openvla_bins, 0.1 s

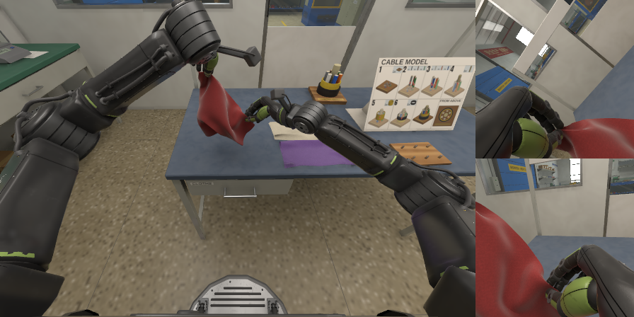R 35 -139 598, -71 31 63, 5 -88 48, 0, tips 16 43 122, 21 58 125, 5 58 124, -12 54 122, -28 54 109. L -81 -239 483, -21 24 95, -12 95 -27, 0, tips 15 -44 122, 21 -57 125, 4 -57 125, -13 -52 121, -27 -54 109. Base. Head 0 48. Camera 1319, 0 -67 -74

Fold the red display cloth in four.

127 128 128 128 126 130 0 128 128 128 128 128 128 128 128 128 128 128 128 128 128 128 129 127 127 128 127 129 0 128 128 128 128 128 128 128 128 128 128 128 128 128 128 128 128 128 128 128 128
